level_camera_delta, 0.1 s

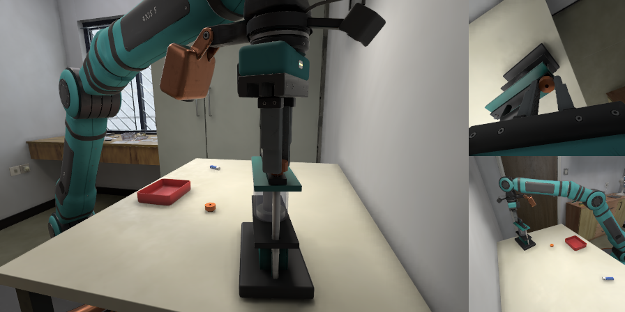R 50 68 284, 0 100 -1, -46 0 -89, 25. Camera 1090, 0 22 98, 100 2 0

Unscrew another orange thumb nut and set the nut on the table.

R500500500501454501491
